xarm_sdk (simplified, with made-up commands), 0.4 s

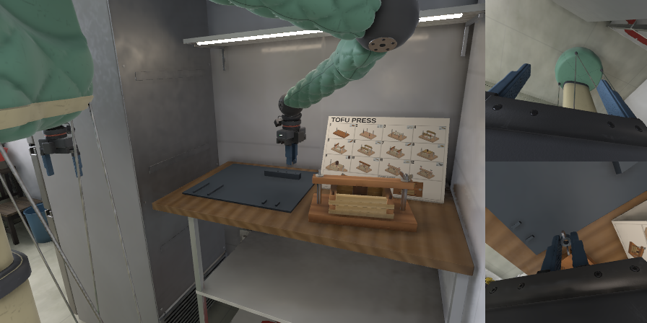R 670 -502 936, 1 0 -100, 83 -55 0, 16. L 366 228 965, 0 0 -100, 0 -100 0, 110. Base. Camera -425 -631 1265, 92 27 -28, 26 -96 -5
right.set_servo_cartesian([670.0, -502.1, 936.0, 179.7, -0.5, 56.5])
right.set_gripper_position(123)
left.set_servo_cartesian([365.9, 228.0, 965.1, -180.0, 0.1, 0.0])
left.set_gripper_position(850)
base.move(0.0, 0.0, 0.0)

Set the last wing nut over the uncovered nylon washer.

right.set_servo_cartesian([589.9, -568.8, 960.5, 179.8, -0.4, 57.0])
right.set_gripper_position(0)
